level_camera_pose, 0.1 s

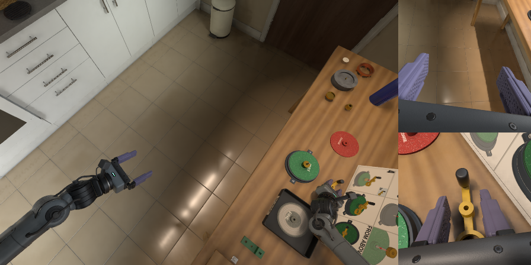R 611 897 89, 68 58 45, 55 0 -84, 42. L -219 711 153, 66 50 56, 66 -4 -75, 94. Camera 930, 0 93 37, 100 0 0
R653724272568558545555500416042 L445678288566550556566496425094

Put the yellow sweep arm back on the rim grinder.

hold
